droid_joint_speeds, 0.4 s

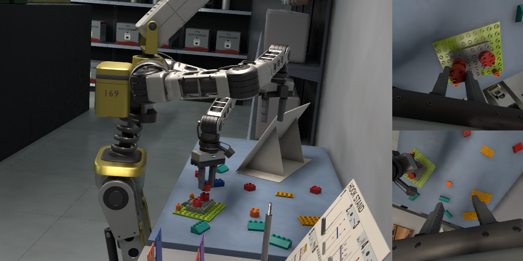R joints 100 30 -83 92 -81 102 -55, 456 -114 322, 0 0 -100, 88 48 0, 56. L joints 82 -9 -109 99 -101 74 55, 258 -108 79, 0 0 -100, -83 -56 0, 30. Torso joints 465. Base. Camera 90 -1806 675, 7 97 -23, 100 -5 7

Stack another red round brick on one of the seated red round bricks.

[0.00, 0.00, 0.00, 0.00, 0.00, 0.00, 0.00, 0.49, -0.03, -0.01, -0.03, -0.02, -0.03, -0.02, 0.00, 0.81, 0.000, 0.000, 0.000, 0.000]
